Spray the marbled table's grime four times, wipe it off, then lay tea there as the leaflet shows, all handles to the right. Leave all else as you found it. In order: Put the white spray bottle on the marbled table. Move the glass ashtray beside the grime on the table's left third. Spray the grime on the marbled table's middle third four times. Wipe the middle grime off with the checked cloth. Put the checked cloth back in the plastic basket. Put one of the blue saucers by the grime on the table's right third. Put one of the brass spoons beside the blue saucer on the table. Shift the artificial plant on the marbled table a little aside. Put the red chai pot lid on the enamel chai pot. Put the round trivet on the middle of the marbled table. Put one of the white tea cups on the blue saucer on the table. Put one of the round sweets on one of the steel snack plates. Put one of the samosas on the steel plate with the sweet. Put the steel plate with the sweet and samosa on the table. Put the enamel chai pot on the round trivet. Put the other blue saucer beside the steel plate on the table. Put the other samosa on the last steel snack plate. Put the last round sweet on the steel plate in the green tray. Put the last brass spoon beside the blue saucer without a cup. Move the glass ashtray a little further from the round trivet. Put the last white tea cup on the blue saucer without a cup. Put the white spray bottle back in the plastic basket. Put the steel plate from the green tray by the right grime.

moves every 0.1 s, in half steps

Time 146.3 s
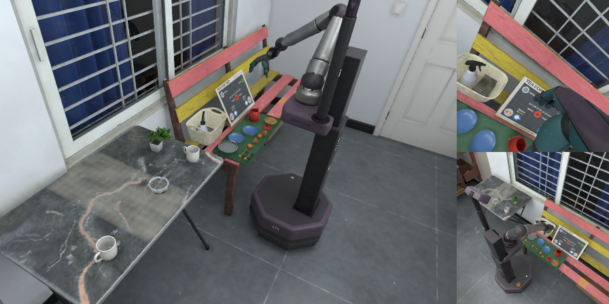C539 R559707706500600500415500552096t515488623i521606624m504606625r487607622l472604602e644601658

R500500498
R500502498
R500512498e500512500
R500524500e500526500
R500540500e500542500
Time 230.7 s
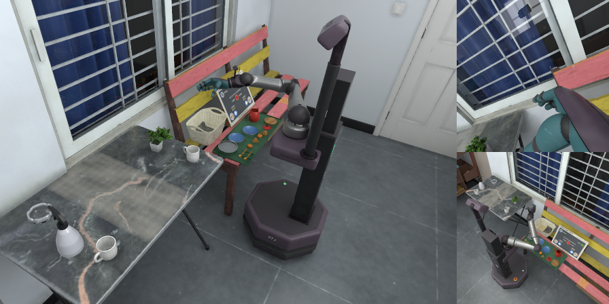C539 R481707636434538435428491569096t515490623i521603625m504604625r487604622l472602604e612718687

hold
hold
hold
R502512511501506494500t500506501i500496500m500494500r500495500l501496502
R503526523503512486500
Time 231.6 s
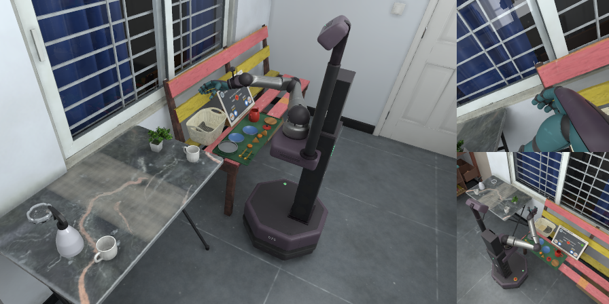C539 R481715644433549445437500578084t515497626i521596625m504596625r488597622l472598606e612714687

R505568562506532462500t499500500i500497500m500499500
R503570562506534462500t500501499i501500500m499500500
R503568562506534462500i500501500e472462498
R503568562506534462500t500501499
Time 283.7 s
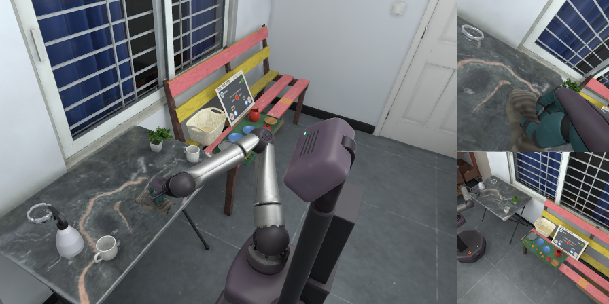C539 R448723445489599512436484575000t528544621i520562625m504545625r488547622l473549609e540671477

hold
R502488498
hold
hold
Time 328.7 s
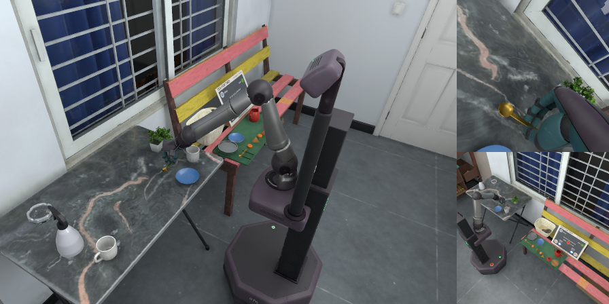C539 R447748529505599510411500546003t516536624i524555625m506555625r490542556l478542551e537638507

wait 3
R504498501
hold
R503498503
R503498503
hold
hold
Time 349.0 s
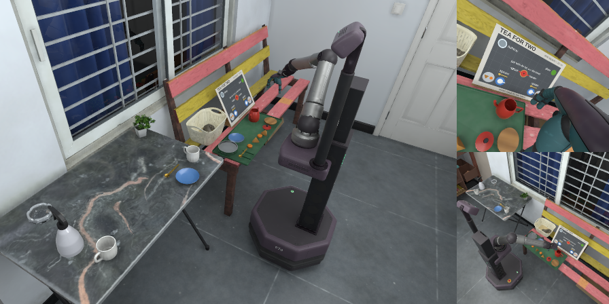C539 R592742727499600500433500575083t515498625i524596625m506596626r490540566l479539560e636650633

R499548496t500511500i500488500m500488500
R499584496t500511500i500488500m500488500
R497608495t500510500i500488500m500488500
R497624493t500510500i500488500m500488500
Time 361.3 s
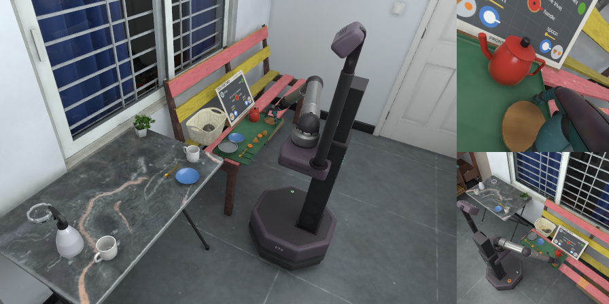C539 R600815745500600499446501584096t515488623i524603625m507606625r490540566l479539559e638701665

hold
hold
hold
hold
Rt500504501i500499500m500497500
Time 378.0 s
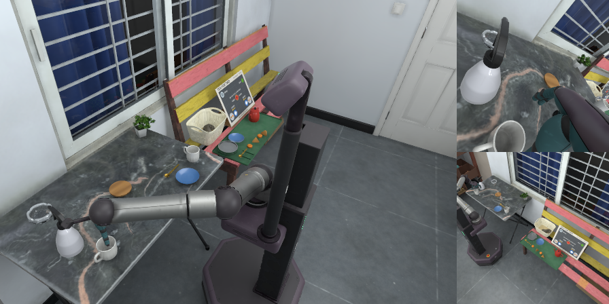C539 R406732414500600500458500591096t515487623i524606624m506606626r490541566l479539559e508680406

R507496467500502500500
hold
hold
hold
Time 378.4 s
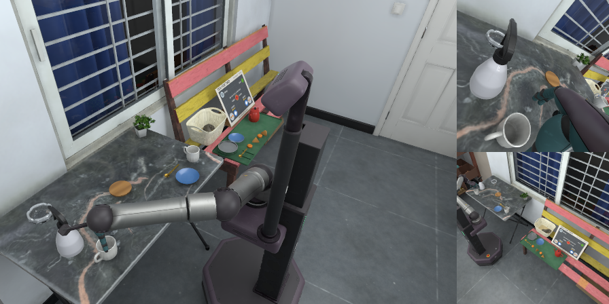C539 R407732410500600500459500591096t515487623i524606624m506606626r490541566l479539559e508681406

hold
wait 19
R501524504t500510502i500490502m500493500
R501550506498498500500m500490500
R501574506t500507501i500493501m500496500e500532484
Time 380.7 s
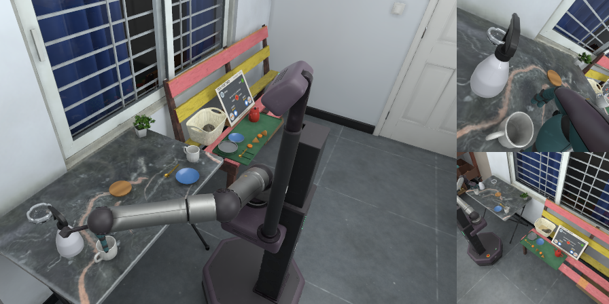C539 R407736410500600500459500591087t515496625i523597626m506599626r490541566l479539559e508682405

R501582504t500506501i500497500r500500499
R502574502t500501500m500497500r500499500
R502560502t500504501m500496500r500500499
R502536502t500509501i500496501m500493500r500500497l500500498
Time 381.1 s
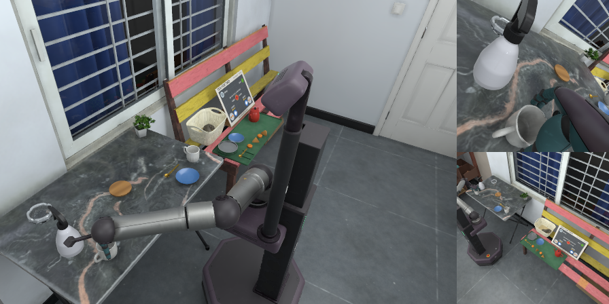C539 R407748411500600499458501591082t515499625i523595626m506597626r490540566l479539559e508687403

R502518502t499500500i500499500m500500499r499500500l500499500
Rt500503500i500497500m500499500r500500499l500500499
Rt500494499i500502500m500501500r500500502l500500501
Rt500496499i500502500l500500501
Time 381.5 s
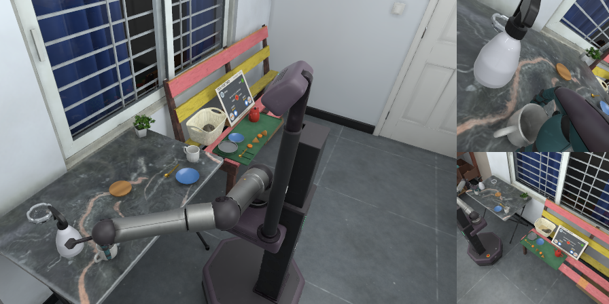C539 R407749411500600499458501591079t515501625i523594626m506596625r490540565l479539559e508688403

hold
Rt500503500i500496500m500494500
Rt500511500i500490500m500488500
Ri500490500m500488500
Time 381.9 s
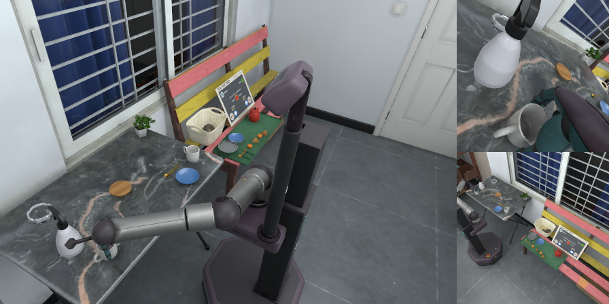C539 R407749411500600499458501591068t515505625i523588626m506587625r490540566l479539560e508688403

Rt500510500i500491500m500488500
Rt500509500i500490500m500490500
Rt500499500i500498500m500499500
Rt500505500i500501500m500499499r500500499l500500499
Rt500512499i500500499m500497498r500500497l501500497
R502496500t501516499i500497500m500494499
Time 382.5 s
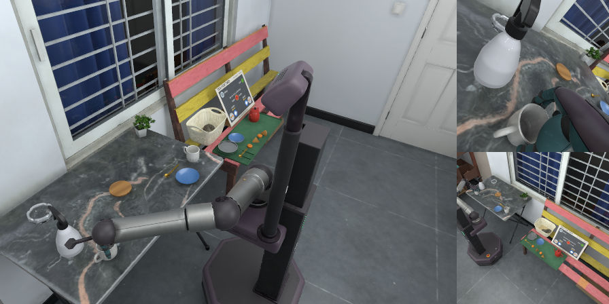C539 R407749411500600499458501591060t515508625i524584626m506583625r490540565l479539559e508688403

R502486500t501514499i499495500m500493499r500500497
R503472505500498500500t500514499i499492500m500490499r500500497l501500497
R510462519500488500500m500489498
R521460535500474500500r500500497
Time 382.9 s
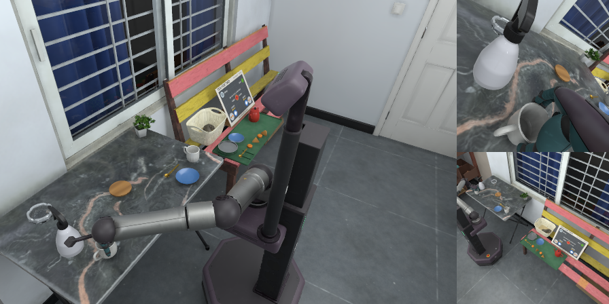C539 R407746411500600499457501590059t515510625i523584626m506583625r490540561l479539555e509686403

R530468550500462500500r500500497l500500498
R534480559500454500500
R537490563500450500500t500515499m500491499r500501497l500501498
R539496564502448502500
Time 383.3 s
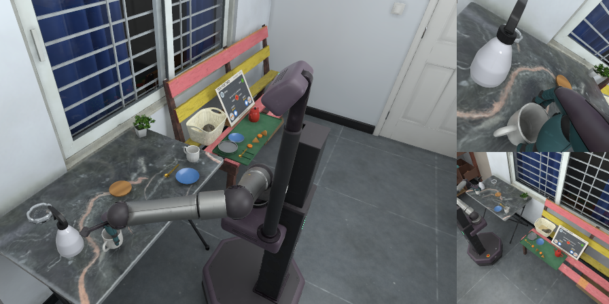C539 R411742420501600499438501578059t515509625i523583626m506582625r491540558l479539553e518675405

R539496564502448502500
R541496564502448502500r499501499l500501499e543422546
R539496566500448500500e532418560
R539496566500448500500e523412575
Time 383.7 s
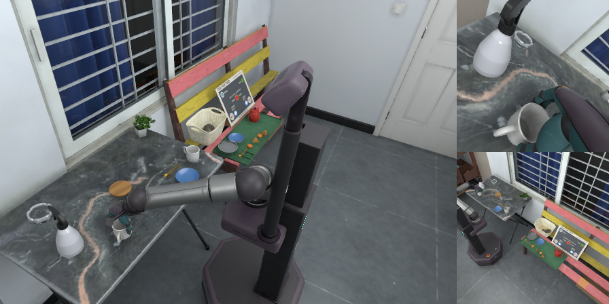C539 R417742430500600500418500557059t515509625i523583626m506583626r490541557l479541552e526662412

R539496566500448500500r500501499l500501499
R539494566500448500500
R539496566500448500500
R539496566500448500500
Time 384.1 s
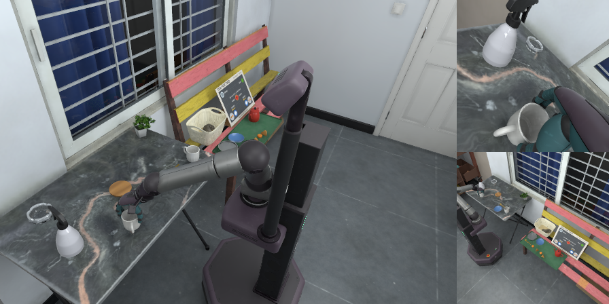C539 R423742440501600500405501532059t515509625i523583626m506583626r490542556l478542551e527647427

R537496563500448500500
R537494563500448502500
R536492561500450502500
R536492559500452502500
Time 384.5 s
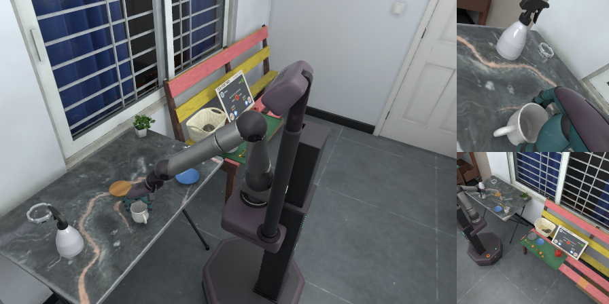C539 R429742450501600500400501504059t515509625i523583626m506583626r490542556l478542551e526636451

R535492557500454502500
R533492556500454502500
R533490556500454502500e513488581
R534490559502452502500e513492560
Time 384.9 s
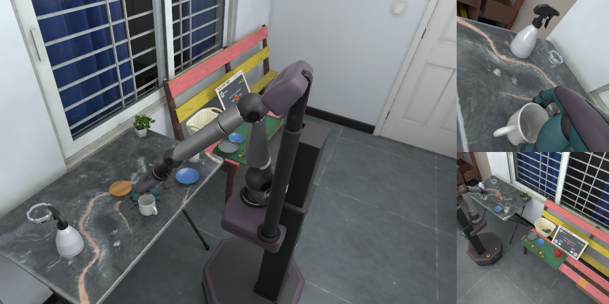C539 R434741459501600500402501480059t515509625i523583626m506583626r490542556l478542551e527632469

R536492561502450502500e511496545
R535494563500448502500e506498536
R535494565500448502500
R535494565500446502500
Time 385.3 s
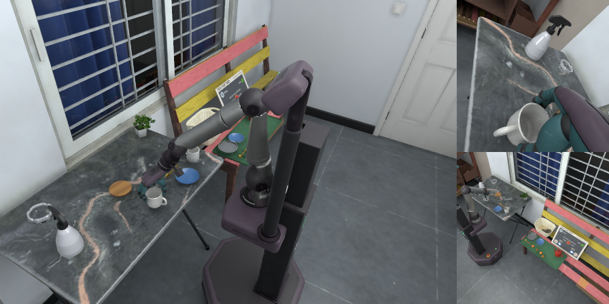C539 R439741467501600500410501457059t515509625i523583626m506583626r490542556l478542551e528631475

R537494565500446500500
R537494565500446500500
R539494566500448500500
R539496566500448500500
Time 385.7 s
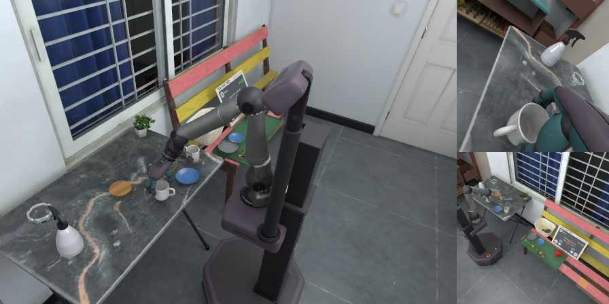C539 R444740477500600500426501433059t515509625i523583626m506583626r490542556l478542551e526632478

R539496566500448500500
R539496566500448500500
R539496566500448498500
R539496564500448498500
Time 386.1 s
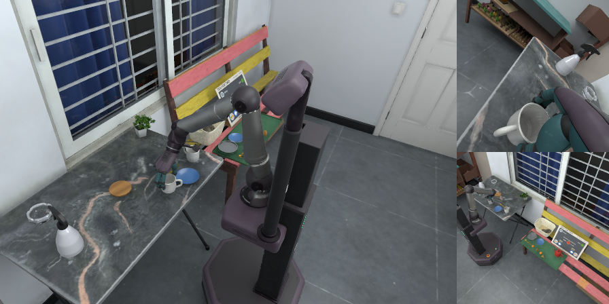C539 R450739488500600501451500413059t515509625i523583626m506583626r490542556l478542551e522633482

R539496564500448498500
R539496566500448500500
R537496565498448500500
R537496563498448500500
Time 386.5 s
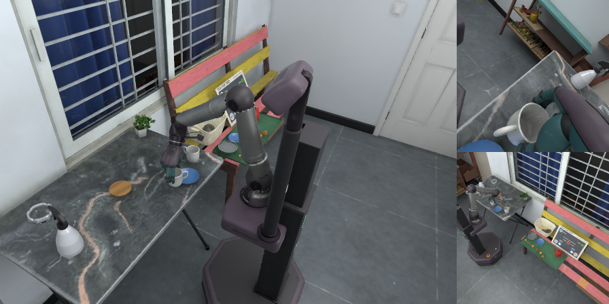C539 R456739498500600501477501403059t515509625i523583626m506583626r490542556l478542551e517635486

R537496563500448498500
R539496564500448498500
R539496564500448498500
R539496564500448500500e471514520
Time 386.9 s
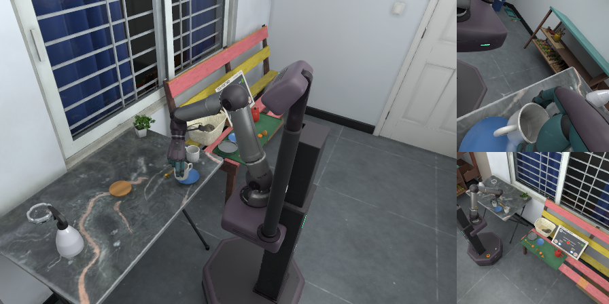C539 R461738507500600500502500400059t515509625i523583626m506583626r490542556l478542551e513637490

R536496561500452500500
R532496552500458500500
R524496540500468498500
hold
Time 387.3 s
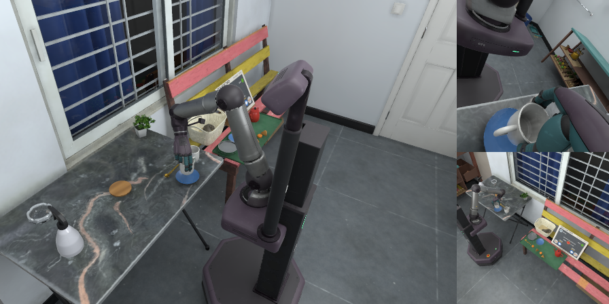C539 R467738517500600500529500404059t515509625i523583626m506583626r490542556l478542551e510639493

R508498512500490498500
hold
hold
hold
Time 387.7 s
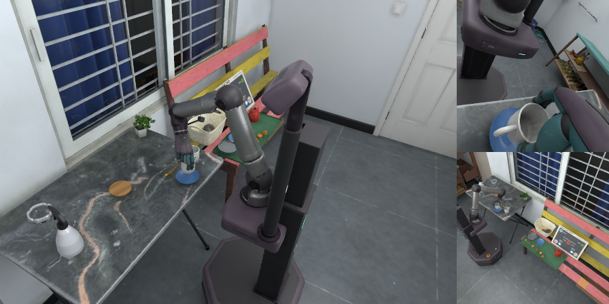C539 R468738519500600500533500406059t515509625i523583626m506583626r490542556l478542551e509639494

R499514496
R497530493
R497542493500500502500
R499544496t499515499r500501500
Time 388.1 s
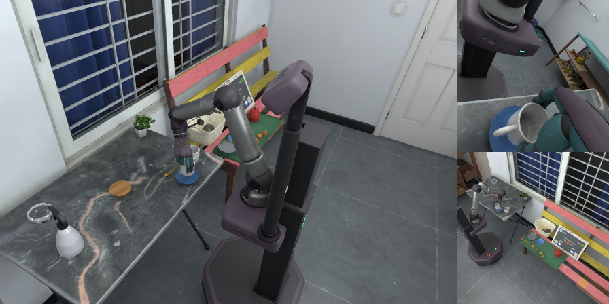C539 R467743518500600500533500406059t515509625i523583626m506583626r490542556l478542551e507640494

R501538496
R502532498
hold
R502510500
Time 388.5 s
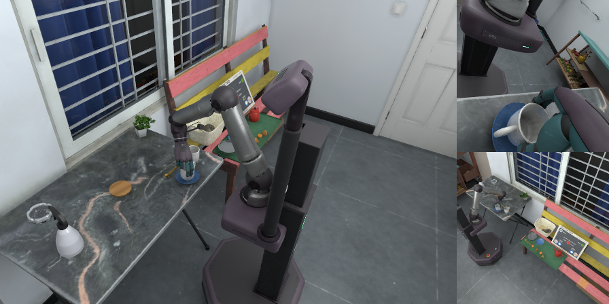C539 R467748517500600500533500406059t514509625i523583626m506583626r490543556l478542551e505642496

hold
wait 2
Rt500511499i500495499m500493498
Rt500504500i500498500m500498500
Rt500499500i500501500m500501500
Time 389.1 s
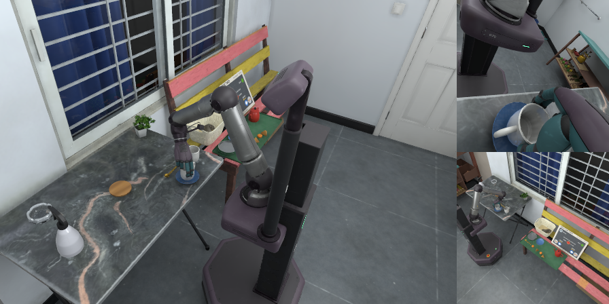C539 R467748517500600500533500406060t514508624i524583626m506583626r490543556l478542551e505642496

Rt500497500i500504500m500504500
Rt500495500i500505500m500505500
Rt501488500i500512500m500514500r500498503l500499504
Rt501491500i500509500m500511500r500497504l500499503
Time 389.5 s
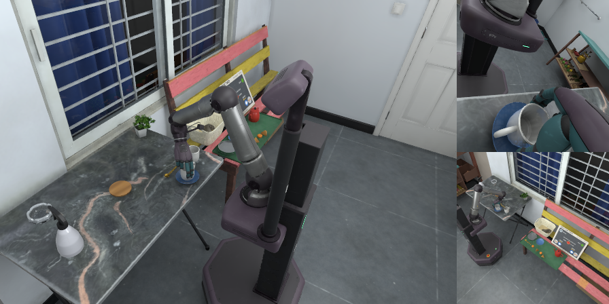C539 R467748517500600500533500406078t515500625i524593626m506593626r490542558l478541552e505642496

Rt501495500m500507500r500498506l501498506
R502496500l500499503
R502478500r500500503l500500503
R502454500r500500502l500500502
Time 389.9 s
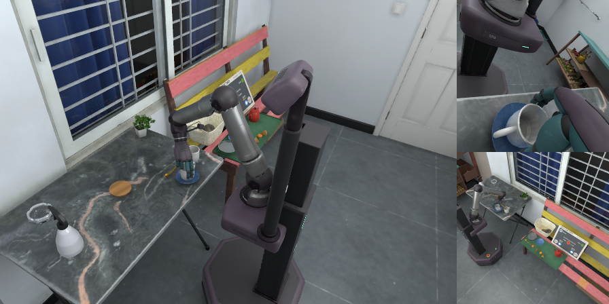C539 R467746518500600500533500406084t515497625i524595626m506596626r490540563l478540557e505642496

R502424500r500500502
R502404498r500500502
R502406498r500500502l500500501
R502422498
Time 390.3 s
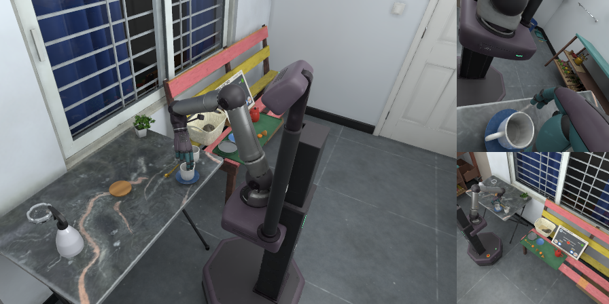C539 R467733517499600500533500406084t515497625i524595626m506596626r490540565l478540558e511638493

R502448500
Rl501500501
hold
Rl501499501
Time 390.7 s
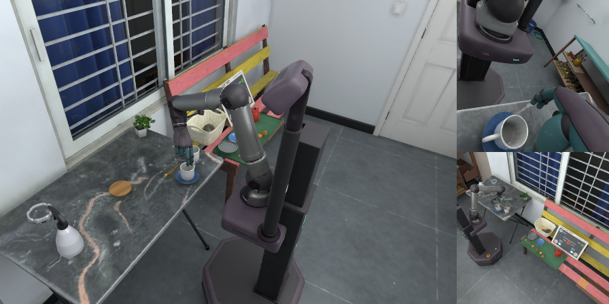C539 R467728517500600500533500406084t515497625i524595626m506596626r490540566l479539560e514637492

hold
hold
B499498500
B497493500
B493485500
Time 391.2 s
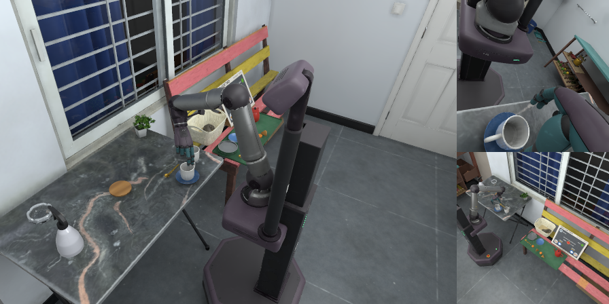C539 R468728518500600500533500406084t515497625i524595626m506596626r490540566l479539560e515637493

B489477500
B485469500
B482462500
B479456500
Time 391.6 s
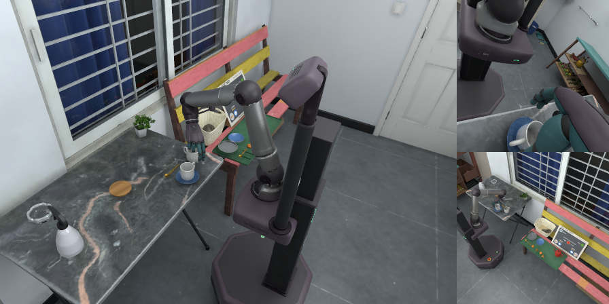C539 R481728528500600500533500406084t515497625i524595626m506596626r490540566l479539560e526637501

B477451500
B475447500
B473443501
B471439501
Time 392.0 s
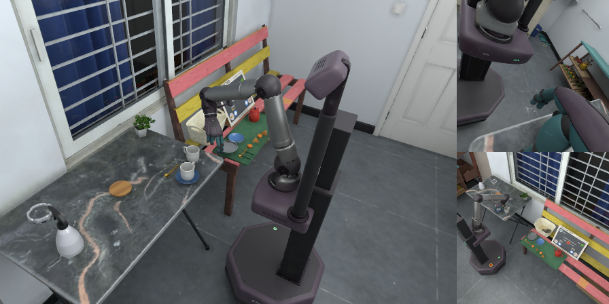C539 R502728544500600500534500406084t515497625i524595626m506596626r490540566l479539560e546637516

B470437500
B470436500
B470437500
B471438500
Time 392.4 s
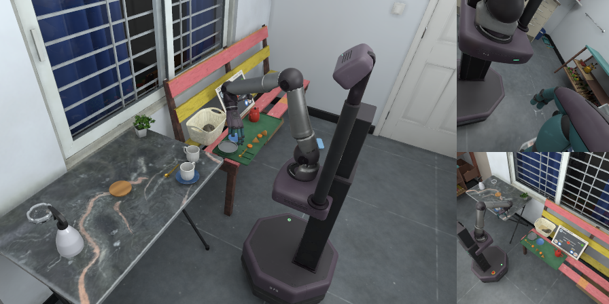C539 R524728560500600500534500406084t515497625i524595626m506596626r490540566l479539560e570637534

B472440500
B473442500
B475446500
B477452500
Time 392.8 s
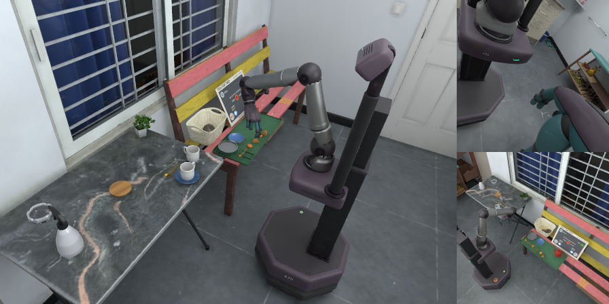C539 R546728577500600500534500406084t515497625i524595626m506596626r490540566l479539560e592637551

B480458500
B483464500
B486470501
B489477501
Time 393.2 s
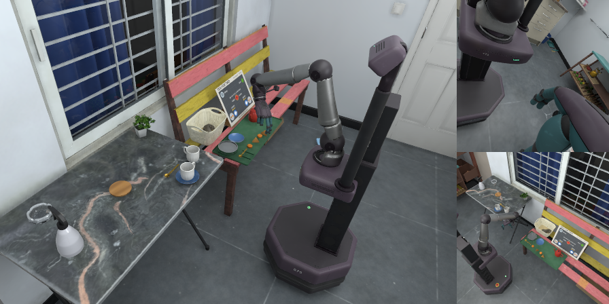C539 R561728588500600500534500406084t515497625i524595626m506596626r490540566l479539560e607637562

B493485500
hold
hold
hold
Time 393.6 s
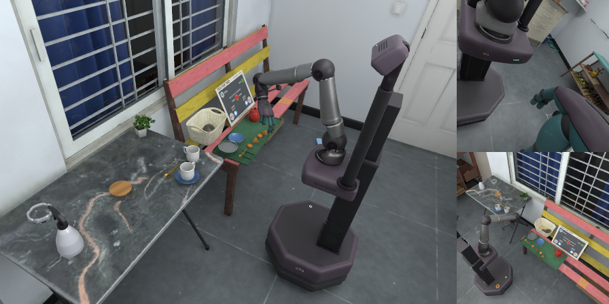C539 R563728590500600500534500406084t515497625i524595626m506596626r490540566l479539560e610637564

hold
hold
R505508515500510500500t500503500i500497500m500497500
R505520532500520500500t500511500i500489500m500489500
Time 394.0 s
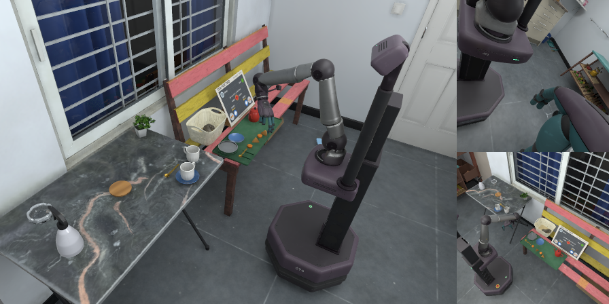C539 R563729591500600500532500405080t515499625i524594626m506595626r490540566l479539560e610637564

R509536553500532500500i500489500
R509544570500540500500t500510500i500489500m500489500
R512552578500546500500t500509500i500496500m500495500
R513554583500548500500t500503500i500496500m500495500
